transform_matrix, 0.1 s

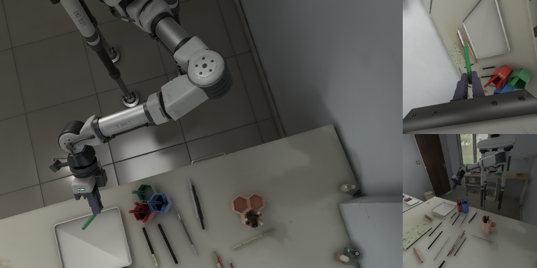R 698 -332 214, 71 -26 -66, -59 29 -75, 11. Camera 832 -70 1258, -17 8 -98, 45 89 -1
matrix: -0.385 -0.595 0.706 0.698 -0.921 0.291 -0.258 -0.332 -0.052 -0.749 -0.660 0.214; gripper: 0.011

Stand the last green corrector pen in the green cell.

matrix: -0.615 -0.366 0.699 0.695 -0.711 0.641 -0.290 -0.276 -0.342 -0.675 -0.654 0.226; gripper: 0.000
